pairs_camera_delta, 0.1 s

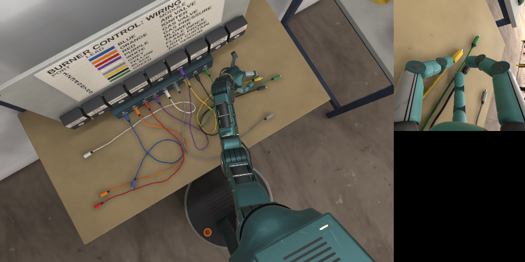R 227 -220 1275, 76 -11 65, 52 70 -49, 25, tips 0 -21 152, 17 10 152, -19 11 152. Base. Camera 1281, 0 -13 -99

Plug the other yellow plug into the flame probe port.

position x=+22 y=-3 z=+19 rotation rx=+0.4 ry=-0.1 rz=+0.0 grip=+1 thumb thumb_x=+0 thumb_y=+1 thumb_z=+0 index index_x=+0 index_y=+0 index_z=+0 middle middle_x=+0 middle_y=+0 middle_z=+0
